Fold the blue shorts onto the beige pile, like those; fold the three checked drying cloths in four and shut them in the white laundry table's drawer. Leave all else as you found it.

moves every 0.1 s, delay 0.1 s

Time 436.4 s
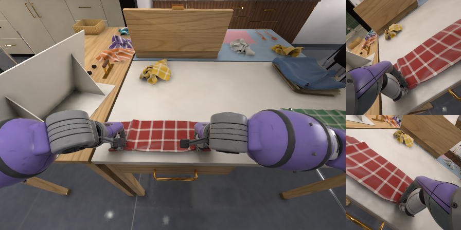C550 R521606305500599485500515599000t515543622i521556625m504554623r488551622e596560277 L453606305500599485500485401000t516457623i522444625m504446625r487449622e384557256 E500550

R500499497t500492502i500504500m500506502r500508500 L500500497t499509502i499497500m500495501r500492500
R500499497t499491502r500507500 L500500498r500493500
Rt500489502i500507501m500506501r500507500 L500499498t500512502i500493501m500493501r500492500
R500499499t500495501i500503501m500502500r500503500 L500498499t500505500i500497500m500497500r500497500
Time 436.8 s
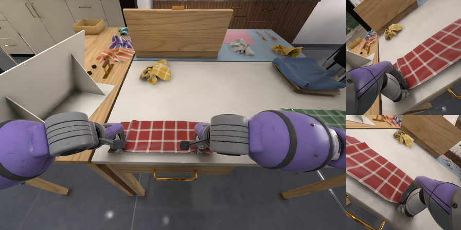C549 R521606304500599485500515599009t515536624i521559625m504559625r488559622e597560277 L453606305500599485500485401007t515464624i521441625m504442625r487442622e384557255 E500550

R500499499t500494500i500505500m500505500r500506500 L500498499t500506500i500494500m500494500r500494500
R500498500t500499500i500501500m500501500r500502500 L500498500t500501500i500499500m500499500r500498500
R500496501t500495500i500505500m500506500r500506500 L500496501t500505500i500494500m500494500r500494500
R500494502t500499500i500502500m500502500r500501500 L500494503501500501500t500502500i500498500m500498500r500498500
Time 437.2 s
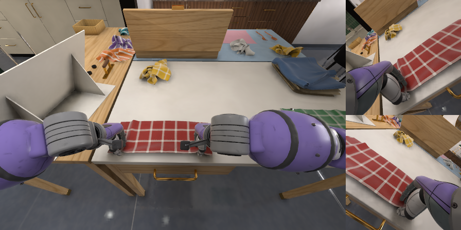C549 R521605304500599485500515599019t515530625i521563625m504563626r488564622e597560277 L453605304500599485500485401018t515470624i521437626m504437625r487436622e384557255 E500550

R501490505502499500500t500494500i500506500m500506500r500506500 L499490506502500501500t500506500i500494500m500494500r500494500
R501486508503498500500t500499500i500501500m500501500r500501500 L499486509503500502500t500502500i500498500m500498500r500498500
R502483512504498500500t500494500i500506500m500506500r500506500 L498483511504501503500t500506500i500494500m500494500r500494500
R504481514504498500500t500495500 L498481514504501504500t500502500i500499500m500499500r500499500
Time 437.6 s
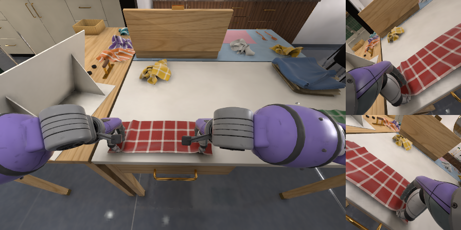C549 R521601307500599488498512599027t515526625i521568626m504568626r487569622e597558278 L453601307498599488501488401027t515474624i521432625m504432625r487431622e385556257 E500550

R509478519505497500500r500504500 L493480518506501507500t500507500i500494500m500494500r500494500
R515477522505495500500t500499500i500501500m500501500r500501500 L488480521508502509500t500502500i500499500m500498500r500498500
R520478524505494500500t500497500i500503500m500503500r500503500 L481482522509503512500t500506500i500494500m500494500r500494500
R523480523504494500500e521479486 L477485521508504513500e496488501
